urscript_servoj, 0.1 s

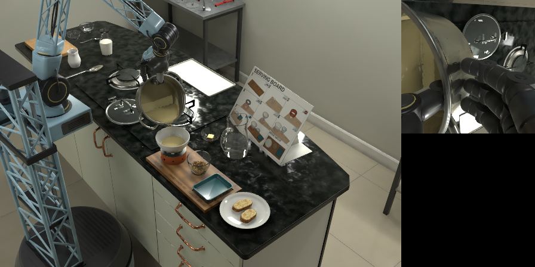R joints -3 13 -56 120 33 77 -149, 427 -230 338, 8 49 -87, 15 86 50, 1, tips 0 -21 175, 30 -1 175, 0 4 176, -30 0 174. Torso joints 591. Base. Camera -680 -1660 1367, 56 57 -60, 71 -70 0
servoj([-0.0523, 0.2314, -0.9746, 2.1017, 0.5690, 1.3498, -2.5987])
rq_move(253)
set_thumb([0.000, -0.021, 0.175])
set_index([0.030, -0.001, 0.175])
set_middle([0.000, 0.004, 0.176])
set_ring([-0.030, 0.000, 0.174])
set_torso([0.591])
set_base([0.000, 0.000, 0.0000])

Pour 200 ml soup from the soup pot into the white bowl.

servoj([-0.0356, 0.2309, -0.9714, 2.0906, 0.5688, 1.3662, -2.6070])
rq_move(255)
set_thumb([0.000, 0.002, 0.165])
set_index([0.030, -0.007, 0.173])
set_middle([0.000, -0.011, 0.169])
set_ring([-0.030, -0.001, 0.174])
